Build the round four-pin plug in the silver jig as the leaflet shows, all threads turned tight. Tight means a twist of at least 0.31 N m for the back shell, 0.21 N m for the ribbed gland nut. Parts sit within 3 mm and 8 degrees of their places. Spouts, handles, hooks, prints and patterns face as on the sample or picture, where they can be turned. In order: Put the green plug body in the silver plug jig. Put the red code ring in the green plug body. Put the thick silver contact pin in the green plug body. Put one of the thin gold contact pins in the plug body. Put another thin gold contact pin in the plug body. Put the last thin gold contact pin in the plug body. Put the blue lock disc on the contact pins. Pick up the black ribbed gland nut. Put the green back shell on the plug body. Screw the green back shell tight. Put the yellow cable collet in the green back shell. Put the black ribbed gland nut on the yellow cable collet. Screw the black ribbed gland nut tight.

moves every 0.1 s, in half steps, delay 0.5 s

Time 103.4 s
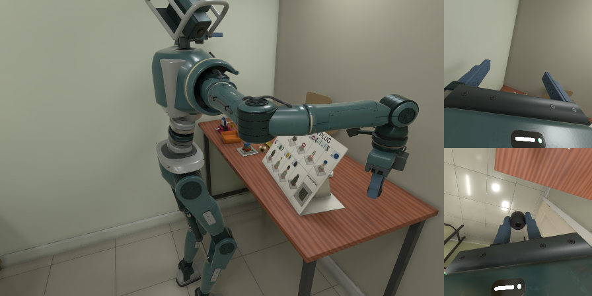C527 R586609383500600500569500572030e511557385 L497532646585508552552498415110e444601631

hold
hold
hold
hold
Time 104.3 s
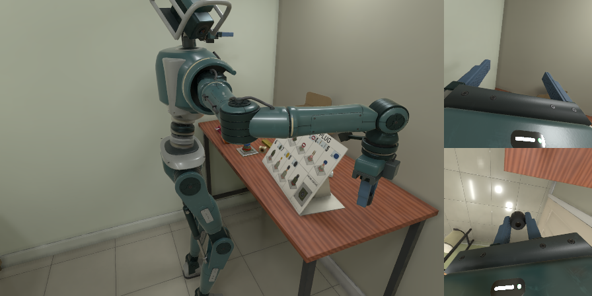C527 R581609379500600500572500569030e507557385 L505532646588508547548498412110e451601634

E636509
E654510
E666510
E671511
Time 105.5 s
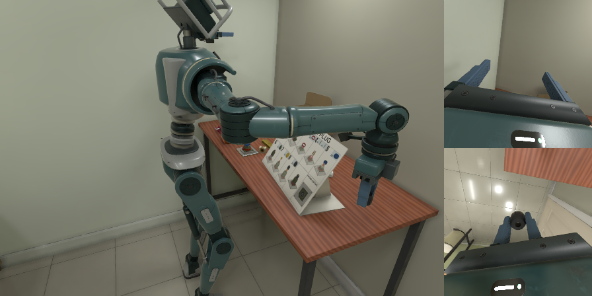C527 R581609379500600500572500569030e507557385 L505532646588508547548498412110e451601634

hold
hold
hold
hold
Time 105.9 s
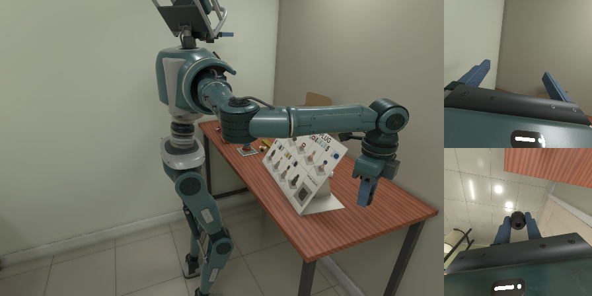C527 R581609379500600500572500569030e507557385 L505532646588508547548498412110e451601634

R499500503 L501502502500500500488
R495504516500496500500 L505516504501500506500
R489508535500490500500 L510536511501500515481
R481514562500484500500 L516560518500502525500
R474518584500478500500 L522580525500504534484
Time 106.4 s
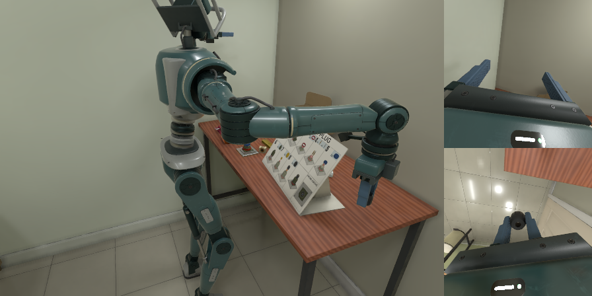C527 R581609379500600500572500569030e507557385 L505532646588508547548498412110e451601634

R469522595500474500500 L527594529502504538500
R467524601501472502500 L528598528501506540485
R466524604501472502500 L528600528499508541500
R467522605500472500500 L527598529500508543500
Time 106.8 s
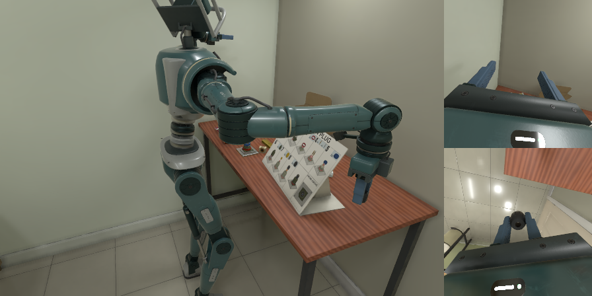C527 R578611389501600499566500575030e504557384 L508542648586519547547505412082e449604632

R467524605500472500500e513508500 L527598529501510540500
R469524604503472501500 L526598527498512539500
R468524603503472501500 L526598527498512539500
R466524604500472500500 L524596528498514539500
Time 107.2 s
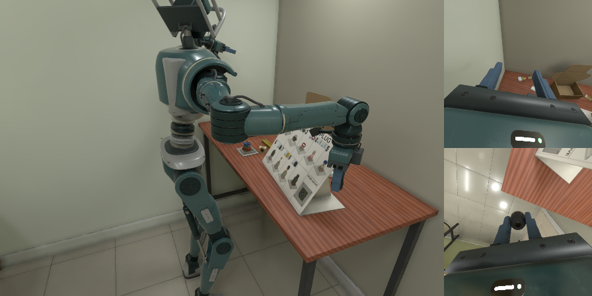C527 R572616408500600499552501586030e501556384 L513560654580541543540517410062e443608628

R467524605500472500500 L523596526495514539500
R467524605501472502500 L523596526495516539500e500474518
R469524604501472502500 L523596526495518539500e508472520
R468524603500472500500 L523594526495518537500e515468524
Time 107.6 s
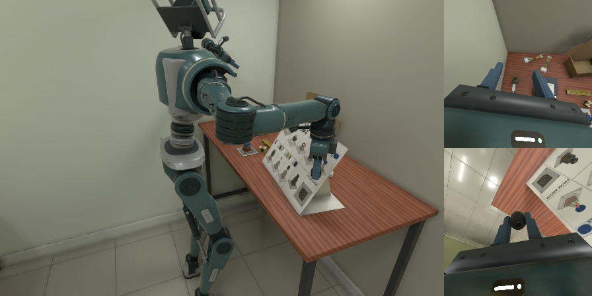C527 R564621433500600500530500595030e506557385 L519584661566566536524527407062e438606628

R466524604500474500500 L523594526494518535500e526466527
R466524604500474500500e592520558 L523592526491518534500e538472525
R469522600500474500500 L523592526489518535500e555482519
R472520594502474499500 L523592526489520535500e568492509
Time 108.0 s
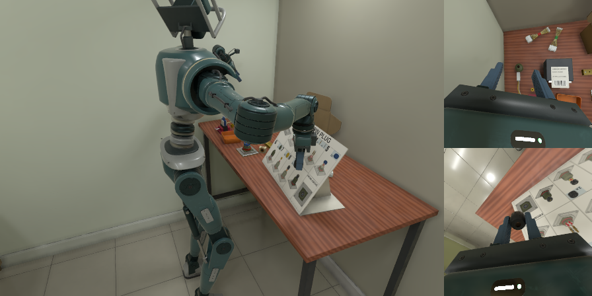C527 R557626452500600500512500599030e519559389 L524602666551582527506528404062e438600632

R477516573502480499500 L522592525488520533500e580502501
R483512550500488500500 L522592525487520532500e590506495
R492506524501494502500 L523592522486520530500e598504489
L521586518487518527500e597498483
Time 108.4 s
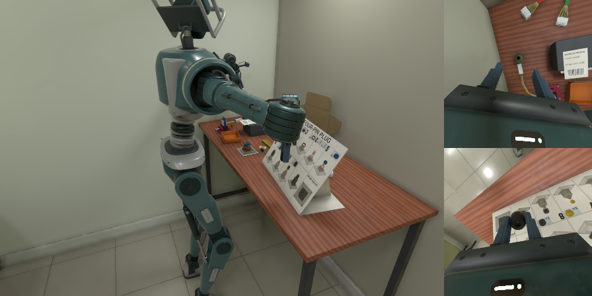C527 R549631477500600499490501600030e538563401 L529625672527595514484519403062e446595637

L512566510492512515500e566500483
R499498498 L505544502
L503524501
L500510500500500500500
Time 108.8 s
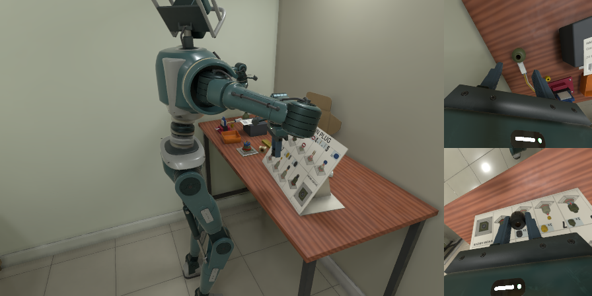C527 R546633486500600500482500598030e548567412 L533642677507600504468506405062e465595637

hold
L502498499
R500500500 L502500499
L501508497
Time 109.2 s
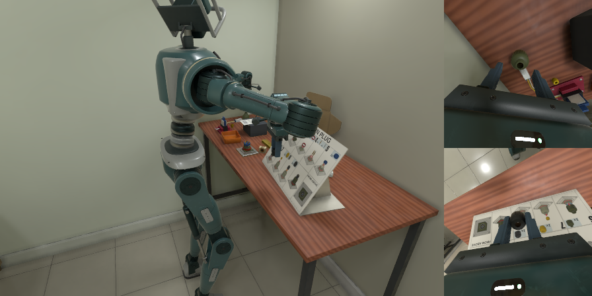C527 R546633486500600500482500598030e548566411 L534653678500600500463500407062e473595634

L497520495
L496538493
L497552495
L499558498
L500552500
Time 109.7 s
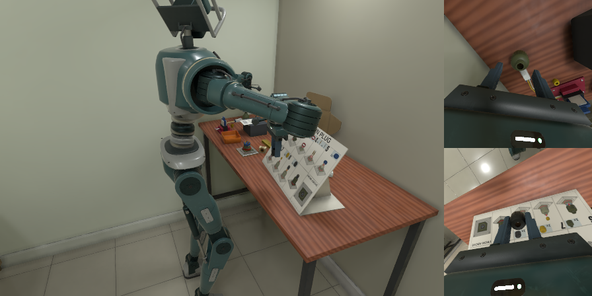C527 R546633485500600500482500598030e548566411 L534653678500600500463500407062e474596634

L500540500
L500526500
L499514498
hold
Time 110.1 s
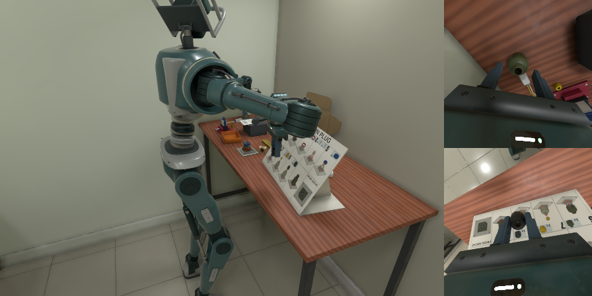C527 R546633485500600500482500598030e548566411 L534662677500600500463500407062e475598632

hold
L501500502500500500475
hold
L500500500
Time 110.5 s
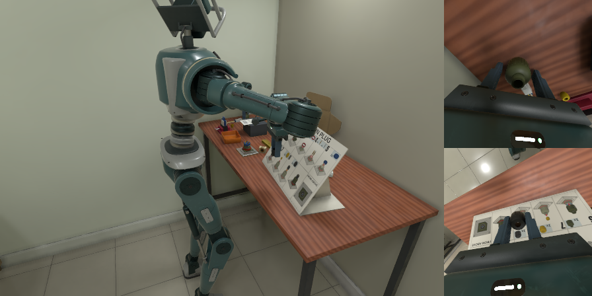C527 R546633485500600500482500598030e548566411 L534669677500600500463500407062e477599631

hold
hold
hold
hold
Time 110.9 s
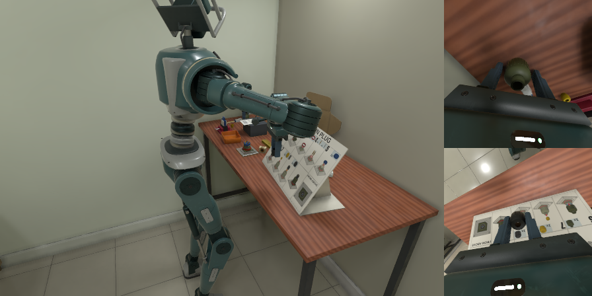C527 R546633485500600500482500598030e548566411 L534670677500600500463500407052e477599631

hold
L500482500
L500466500
L500456500
L502460499
L501474502
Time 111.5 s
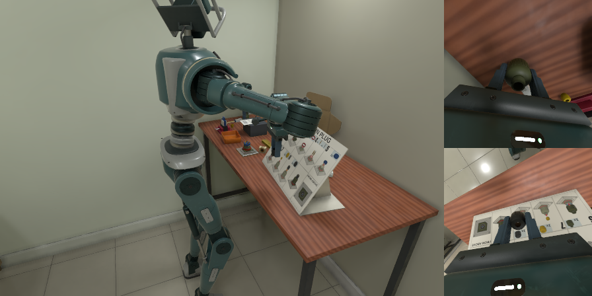C527 R546633485500600500482500598030e548566411 L534670677500600500463500407046e477599631

L502490499
hold
hold
hold
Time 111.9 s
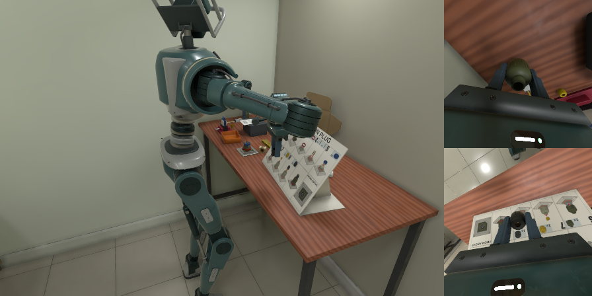C527 R546633485500600500482500598030e548566411 L534663677500600500463500407046e474598633

L504498498
L514492493
L528484485500498500500
L542478476500496500500
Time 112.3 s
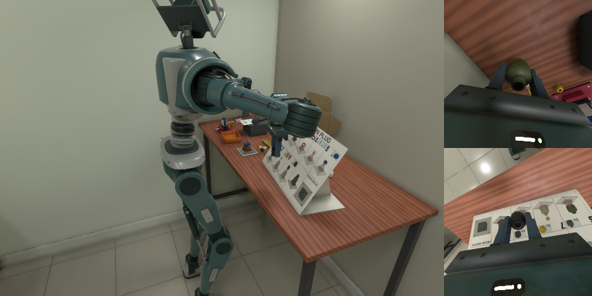C527 R546633486500600500482500598030e548566411 L534661677500600500463500407046e473597633

L556470464500494500500e530486498
L568462448500494500500e535482497
L576458430500494500500e537482494
L581456410500494500500e541480492
L582454389500492500500e537480489
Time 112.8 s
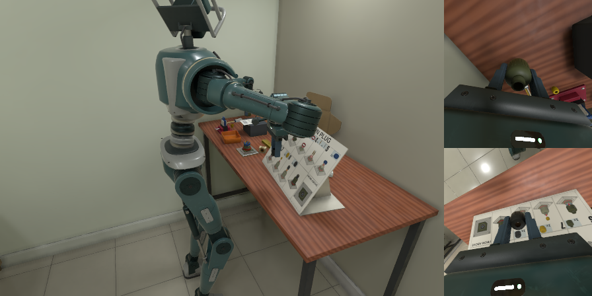C527 R546633486500600500482500598030e548566411 L539658674500600500464500407046e477597632

L575456368500492500500e536480490
L558462352500492500500e530480493
L539470342499492498500e522482495
L515480340497492499500e517484498
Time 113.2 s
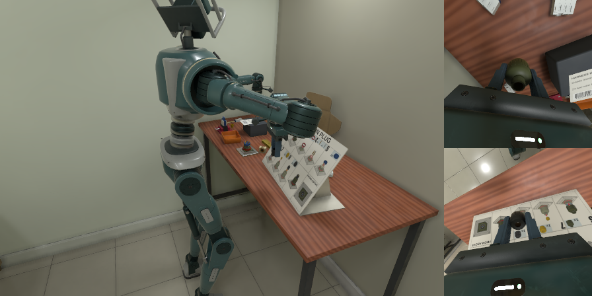C527 R546633486500600500482500598030e548567411 L555650659500600500469500405046e485593631

L492490344497492499500e512484501
L472500352498492501500e508484503
L455504363498492501500e505482504
L440508378498492501500e502480508
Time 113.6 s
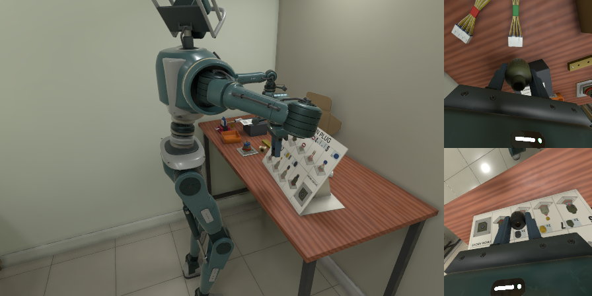C527 R547633485500600500482500598030e548567411 L567642629501600501474501403046e492589629

L430512392497490499500e498482510
L422514408497490499500e496486509
L418512421498490501500e497484508
L419512436500492500500e497482508
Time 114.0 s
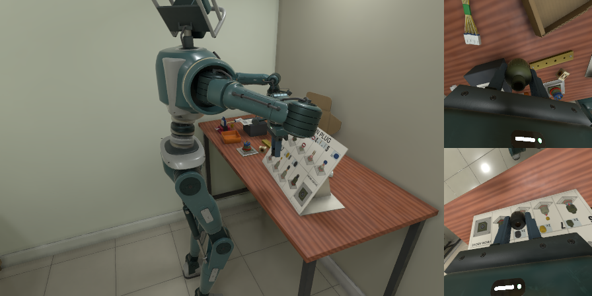C527 R546633485500600500482500598030e548567411 L560641594500600501480501402046e494585630

L424510450500492500500e494486510
L429508460498492501500e495488507
L437506470498492501500e497490504
L448504478500494500500e497492504
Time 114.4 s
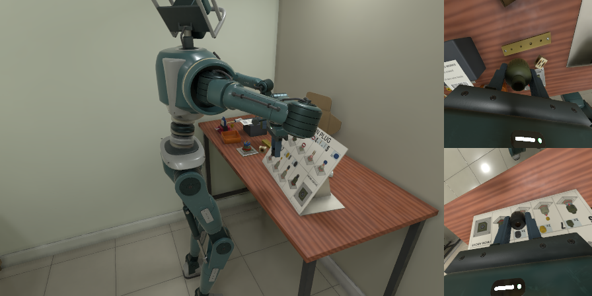C527 R546633486500600500482500598030e548567411 L543644575500600500487500401046e494582632

L460502485500496500500e499494503
L475502491e499496503
L488500495498498501500e498498501
hold
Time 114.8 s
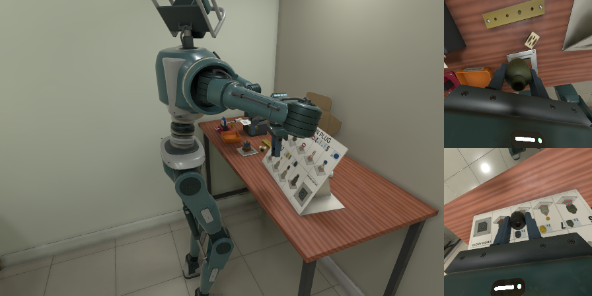C527 R546633485500600500482500598030e548567411 L530646568500600500492500400046e493579633

hold
hold
L500500500
L500506500
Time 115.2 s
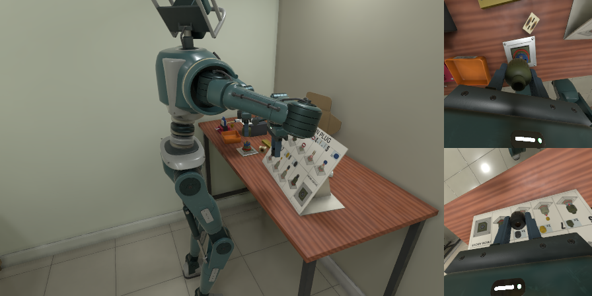C527 R546633486500600500482500598030e548567411 L524646566500600500494500400046e492578633

L503518496502500499500
L505528493
L506530490
L505524493
L503512496
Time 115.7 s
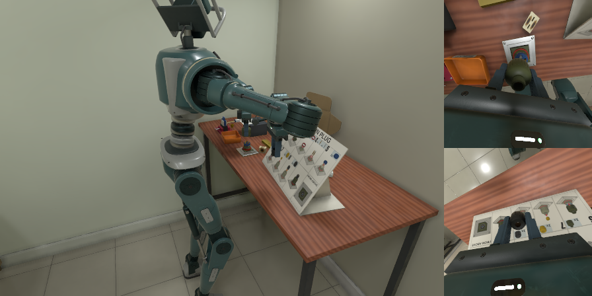C527 R546633485500600500482500598030e548567411 L524647566500600500495500400046e492578633

hold
hold
hold
L500500500
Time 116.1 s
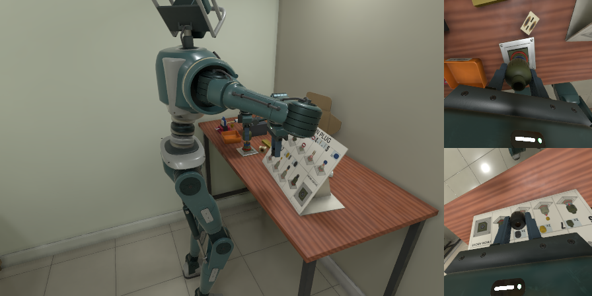C527 R546633485500600500482500598030e548567411 L525653564500600500495500400046e494582631

L500502500
L499506498
L499508498
L500510500
L500512500
L500512500
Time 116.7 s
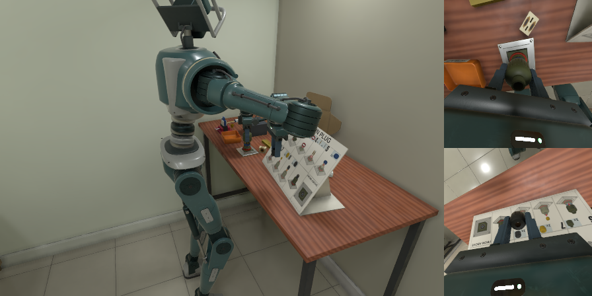C527 R546633486500600500482500598030e548567411 L525653564501600500495500400046e494582631

L500510500
L500510500
L500510500
L500510500
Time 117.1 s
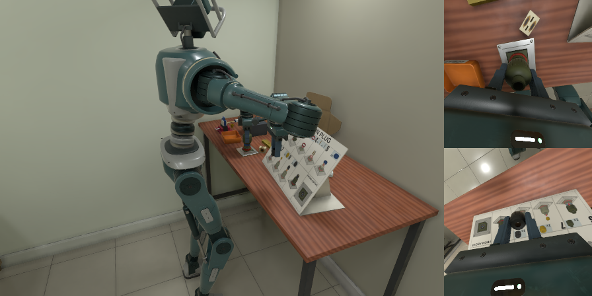C527 R546633485500600500482500598030e548567411 L525655564500600500495500400046e494583631

L500512500
L500512500
L500510500
L500510500
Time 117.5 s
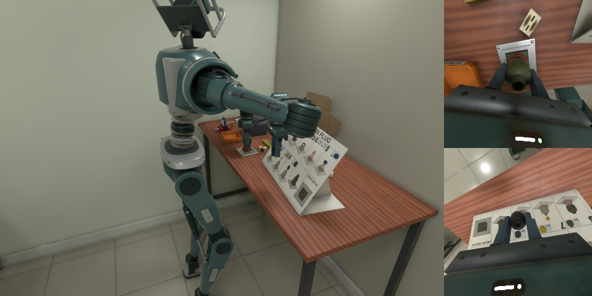C527 R546633485500600500482500598030e548567411 L525658564501600500495500400046e494584630

L500512500
L500512500
L500508500
hold
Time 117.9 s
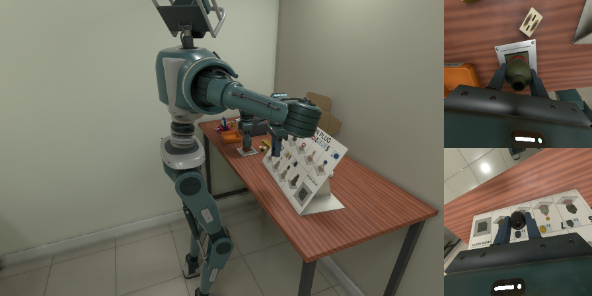C527 R546633485500600500482500598030e548567411 L525661564501600500495500400046e494586630

L500506500500500500500
hold
hold
L500506500500544500500e511486499
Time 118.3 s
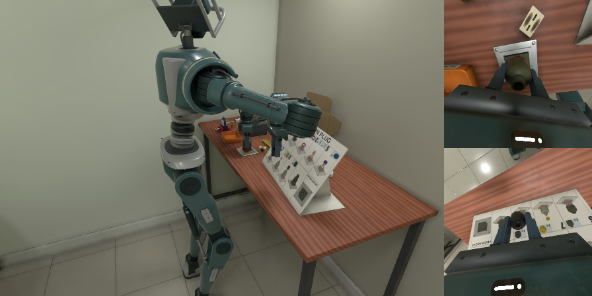C527 R546633485500600500482500598030e548566411 L525662564500600500494500400046e494586629

L500506500502590499500
L500506500502610499500
L500506500502612499500
L502506499502612499500e520472499
L501506497502612499500
L501506497501612497500
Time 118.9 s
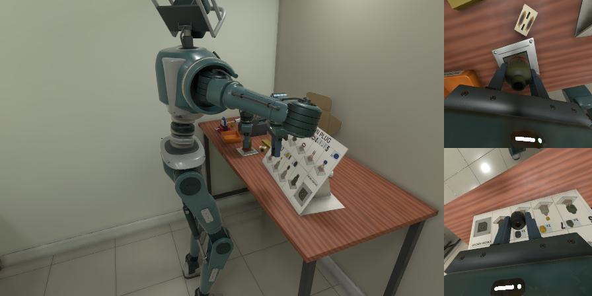C527 R546633485500600500482500598030e548566411 L525662564500600500455500411046e495584629

L501506497501612497500e520474492
L501506497501612497500
L500506496500612500500
L500506496500612500500e521472489
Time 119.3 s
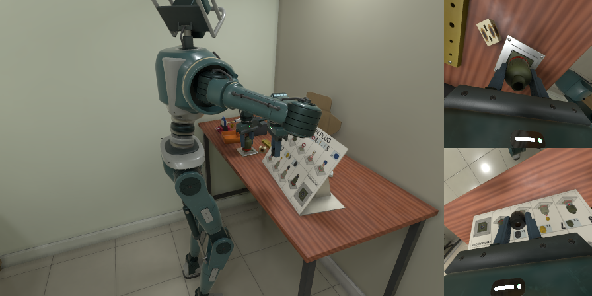C527 R546633486500600500482500598030e548567411 L525662564500600500408500461046e499578629

L500506496499612498500
L500504496499612498500
L500504496501612497500
L498504496499614498500e508490494
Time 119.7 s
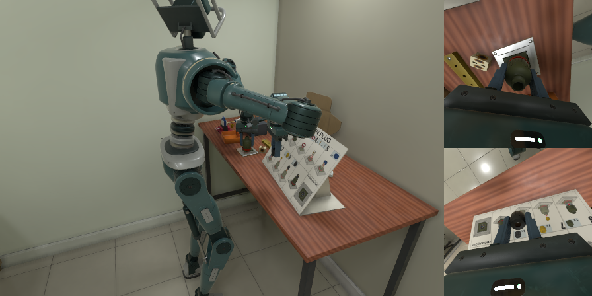C527 R546633486500600500482500598030e548567411 L525662564500600500413500549046e503572627

L498506496499614498500e500502500
L499506498499612498500e498504501
L499506498500612500500e496510502
L499506498500612500500
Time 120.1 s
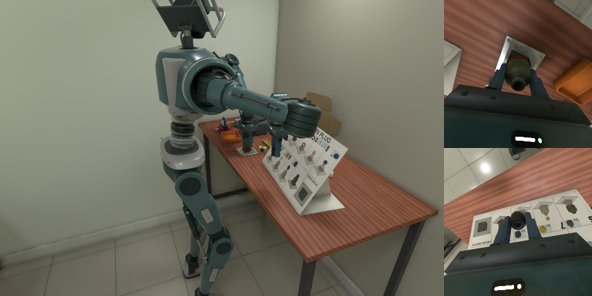C527 R546633485500600500482500598030e548567411 L525662564500600500466500594046e507566625

L499504498499604498512
L499500498499570498500
L500496500499524498500
L500494500500464500500
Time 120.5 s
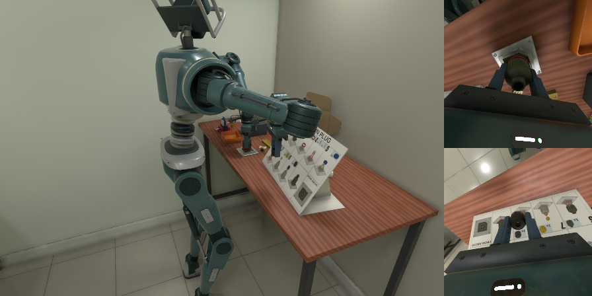C527 R546633485500600500482500598030e548567411 L525662564499600500545501589046e508566625

L500496500498416501500
L500500500498392501500
L498502501500388500500
L500500500500388500500
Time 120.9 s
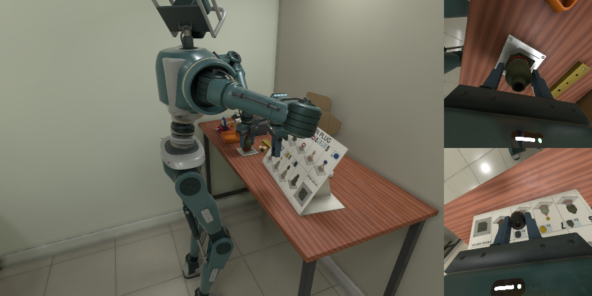C527 R546633485500600500482500598030e548567411 L525662564499600499583501556058e509563623

L500500500498388501500
L501500502498388501500
L499502503500388500500
L498502501500388500500e483524507
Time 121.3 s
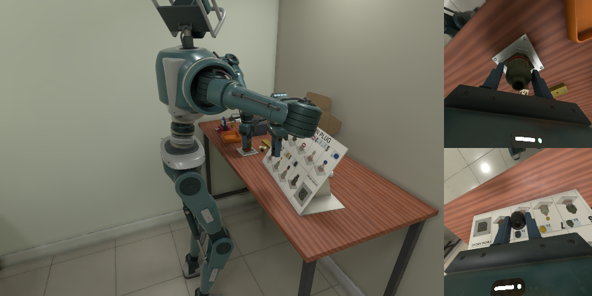C527 R546633486500600500482500598030e548567411 L525662564500600499527501596058e505569626

L500500500499388498500
L502500499497388499500
L500500500498390501500
L498500501500390500500
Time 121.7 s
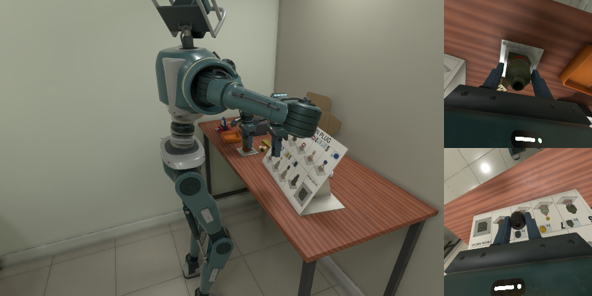C527 R546633485500600500482500598030e548567411 L525662564500600500439500579058e501575628

L498500501500388500500
L500502500498388501500e485524501
L500502500498388501500
L498500501500388500500
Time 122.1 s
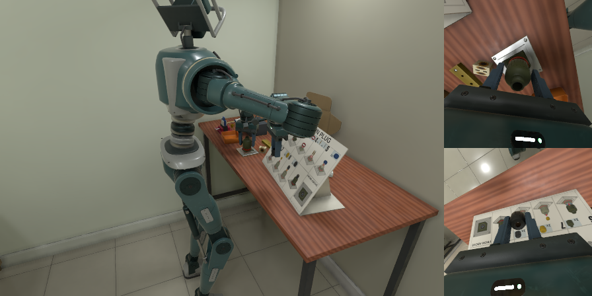C527 R546633485500600500482500598030e548566411 L525662564500600499402500520058e497581629

L498500501500388500500
L500500500500390500500
L500502500500388500500
L500502500500388500500e484524495
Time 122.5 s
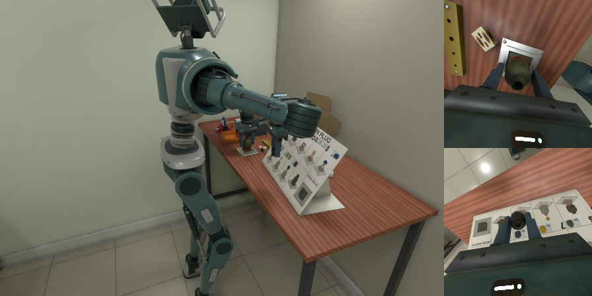C527 R546633486500600500482500598030e548567411 L525662564500600499419500441058e493587630

L500500500500388500500
L500500500500388500500
L499500498500390500500
L498500501500390500500
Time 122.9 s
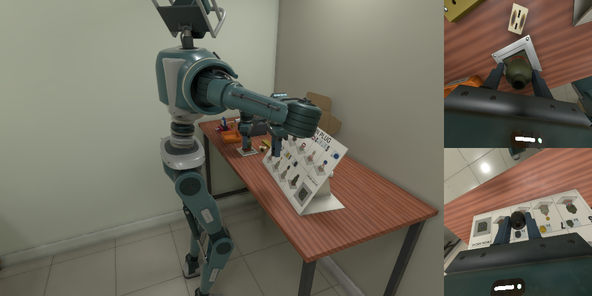C527 R546633485500600500482500598030e548567411 L525662564500600500498500400058e489593629

L498500501500388500500
L500502500500388500500e482524491
L500502500500396500480
L500500500500432500500
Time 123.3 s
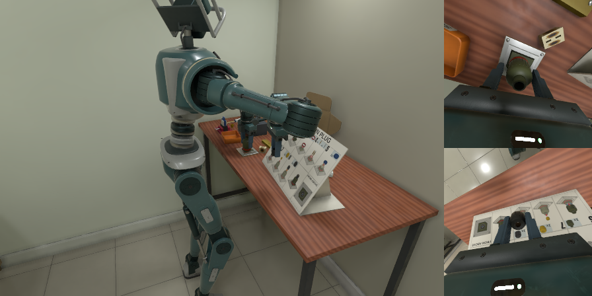C527 R546633485500600500482500598030e548567411 L525662564499600500572501430058e485599627

L500500500500470500500
L497500499500492500500
hold
hold
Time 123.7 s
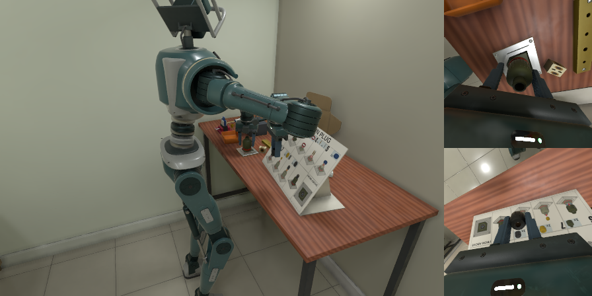C527 R546633485500600500482500598030e548567411 L525662564499600500600501500048e481604625

L497500499501544502500
L497500499501590502500
L497502499501610502500
L497502499500610500500
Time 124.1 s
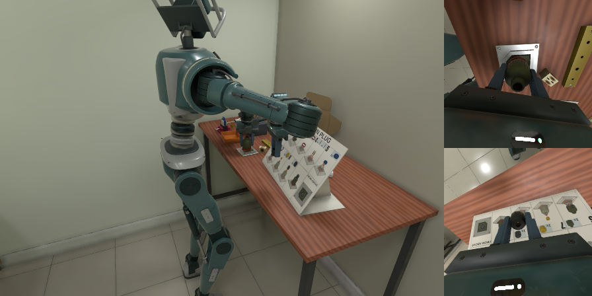C527 R546633486500600500482500598030e548567411 L525662564500600500600500507046e480605625

L497502499500610500500e520468512
L497502499501610502500
L497504499501612502500
L497504499501612502500
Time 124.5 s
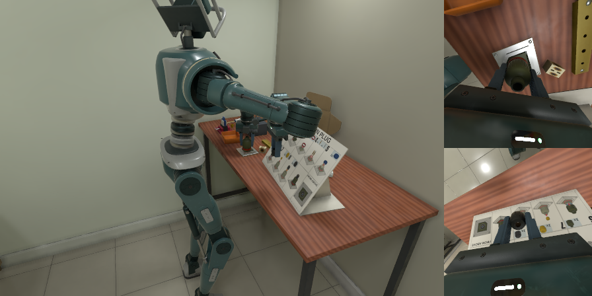C527 R547633486500600500482500598030e548567411 L525662564500600500591500458046e483602626

L497504499500610500500
L497504499500610500500
L497504499501612502500e521470505
L497504499501612502500
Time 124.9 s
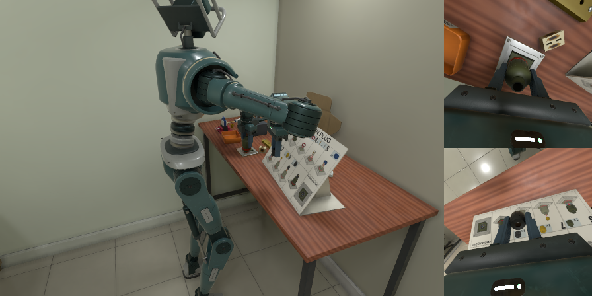C527 R546633485500600500482500598030e548566411 L525662564500600501534500406046e487596628

L497504499500610500500
L497504499500610500500
L497504499500610500500
L499504498501612502500e522470500
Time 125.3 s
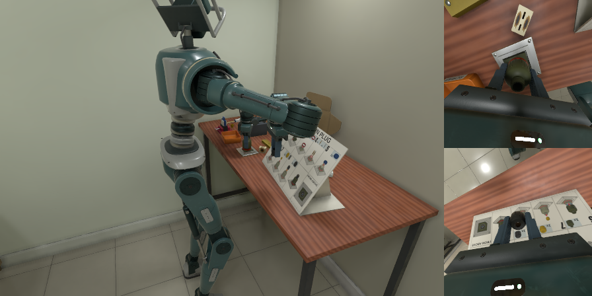C527 R546633485500600500482500598030e548566411 L525662564501600500447501415046e491591629

L500502500500612500500
L500502500500610500500
L498502501502610499500
L499502498502610499500e522468495
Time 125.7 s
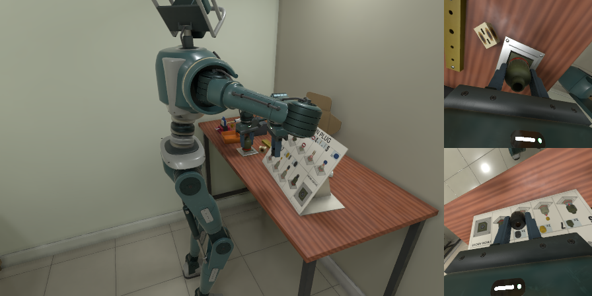C527 R546633485500600500482500598030e548566411 L525662564501600500402501478046e494585629

L500502500502610499500
L500502500502608499500
L500502500500608500500
L501502497500608500500
